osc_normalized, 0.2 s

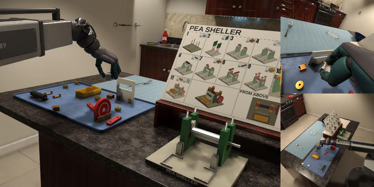R 723 312 135, 19 20 -96, 86 -50 6, 17, tips 15 32 121, 20 64 123, 4 64 123, -13 76 119, -27 80 107. Base. Camera 88 -548 381, 67 69 -29, 73 -68 7

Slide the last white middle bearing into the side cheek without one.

[-0.014, -0.291, 0.056, -0.013, -0.018, -0.088, 0.95, 0.000, 0.000, 0.000, 0.000, 0.000, 0.000, 0.000, 0.000, 0.000, 0.000, 0.000, 0.000, 0.000, 0.000, 0.000, 0.000, 0.000, 0.000]
